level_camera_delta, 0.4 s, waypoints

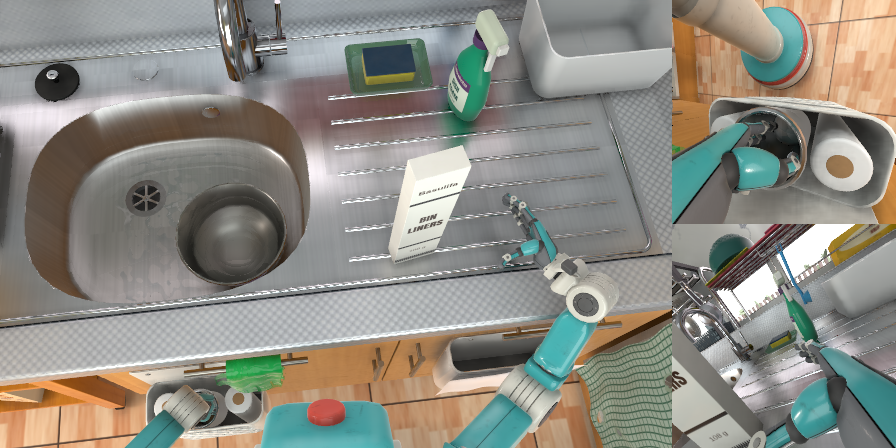R 244 858 348, -98 7 18, 18 0 98, 63, tips 10 -25 70, 14 87 70, 2 88 71, -8 88 69, -21 83 54. L -290 1248 137, -60 72 35, -70 -69 20, 46, tips 14 -32 78, 15 -82 76, 4 -94 74, -8 -86 74, -14 -25 36. Camera 1676, 0 92 38, 100 0 0

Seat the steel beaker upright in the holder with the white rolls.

R500499499500500500499t500499501i500500500m500499500r500500500l500500500 L500499500500500500518t517549498i500501500m499493493r494491491
